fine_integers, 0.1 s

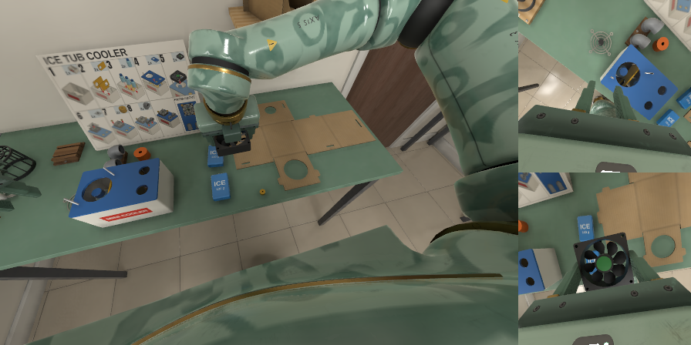R 446 -36 203, 34 0 -94, -3 -100 -1, 80. L 399 387 212, 27 12 -95, 41 -91 0, 34. Base. Camera 147 -20 518, 50 -14 -85, -28 -96 0
44634,-3637,20338,-30882,457,-5418,8012,39905,38681,21172,-29789,-6309,-4580,3394,0,0,0

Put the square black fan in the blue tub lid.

44639,-3570,20358,-30895,455,-5424,7221,39900,38736,21150,-29800,-6312,-4580,3394,78,3996,13
